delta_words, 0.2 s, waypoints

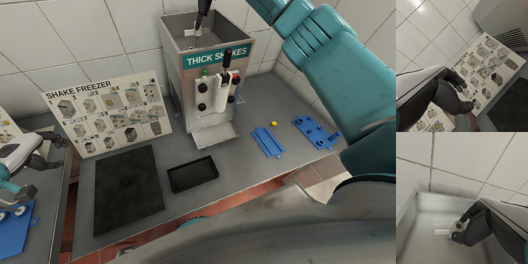R 3 212 628, -33 94 7, 17 -1 98, 13, tips 15 26 124, 15 64 125, 7 45 63. L -392 376 186, -6 95 31, 17 31 -93, 36, tips 16 -21 124, 24 -72 125, 6 -72 125. Base. Camera 1344, 0 82 57, 100 0 0

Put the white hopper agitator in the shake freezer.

R right 0 close 13t501508498i501492498m500500500 L right 0 open 1t500500500m500500500
